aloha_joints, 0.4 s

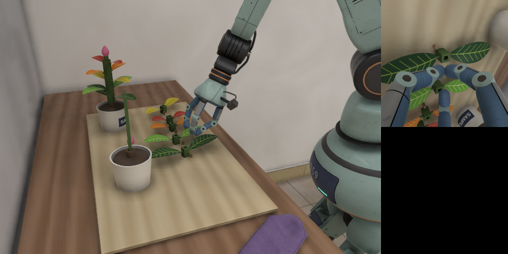R joints 26 16 133 82 25 -100, 406 -105 90, 44 19 -88, 90 -9 43, 21, tips 0 -8 147, 7 4 147, -34 19 147. Torso joints 278. Base. Camera 496 677 499, -9 -89 -45, -100 10 0
[0.451, 0.284, 2.326, 1.438, 0.428, -1.743, 0.15, 0.000, -0.008, 0.147, 0.007, 0.004, 0.147, -0.034, 0.019, 0.147, 0.278, 0.000, 0.000, 0.000]

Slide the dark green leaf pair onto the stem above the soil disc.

[0.387, 0.358, 2.315, 1.632, 0.395, -1.895, 0.14, 0.000, -0.007, 0.147, 0.007, 0.004, 0.146, -0.034, 0.019, 0.147, 0.278, 0.000, 0.000, 0.000]
